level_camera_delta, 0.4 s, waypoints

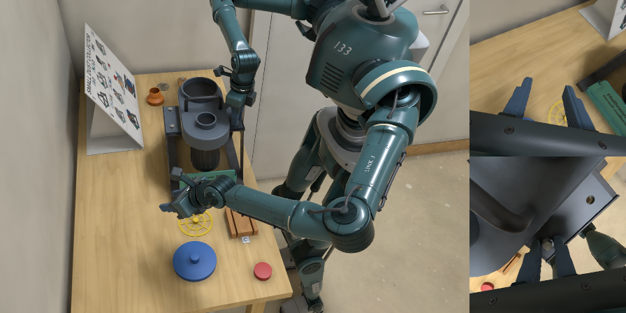R 61 862 998, -4 100 2, 42 0 91, 19. L -109 899 701, -61 69 39, 53 0 85, 45. Base. Camera 1084, 5 72 70, 100 -6 0

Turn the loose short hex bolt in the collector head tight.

R500500500505401498500 L500500500 B500500500
